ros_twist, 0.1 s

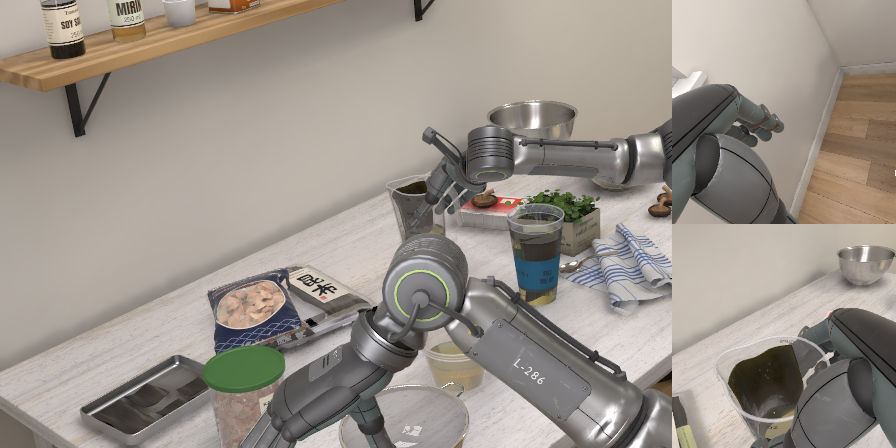R 594 -661 165, 60 -21 -77, -26 -96 5, 76, tips 19 8 148, 26 101 149, 5 103 150, -15 98 144, -33 99 130. L 729 265 268, 0 0 -100, -100 0 0, 114, tips 18 13 147, 25 -124 148, 5 -124 149, -15 -125 145, -33 -123 122. Camera 636 1194 935, 6 -92 -39, -99 -2 -10

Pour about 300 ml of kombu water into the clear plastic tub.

right_twist: {linear: {x: 0.049, y: -0.126, z: -0.122}, angular: {x: 0.01, y: -0.04, z: -0.07}}
right_gripper: {position: 0.062}
right_thumb: {thumb_x: 0.000, thumb_y: 0.000, thumb_z: 0.000}
right_index: {index_x: 0.000, index_y: 0.000, index_z: 0.000}
right_middle: {middle_x: 0.000, middle_y: 0.000, middle_z: 0.000}
right_ring: {ring_x: 0.000, ring_y: 0.000, ring_z: 0.000}
right_little: {little_x: 0.000, little_y: 0.000, little_z: 0.000}
left_twist: {linear: {x: 0.002, y: -0.003, z: 0.000}, angular: {x: 0.00, y: 0.00, z: 0.00}}
left_gripper: {position: 0.114}
left_thumb: {thumb_x: 0.000, thumb_y: 0.000, thumb_z: 0.000}
left_index: {index_x: 0.000, index_y: 0.000, index_z: 0.000}
left_middle: {middle_x: 0.000, middle_y: 0.000, middle_z: 0.000}
left_ring: {ring_x: 0.000, ring_y: 0.000, ring_z: 0.000}
left_little: {little_x: 0.000, little_y: 0.000, little_z: 0.000}
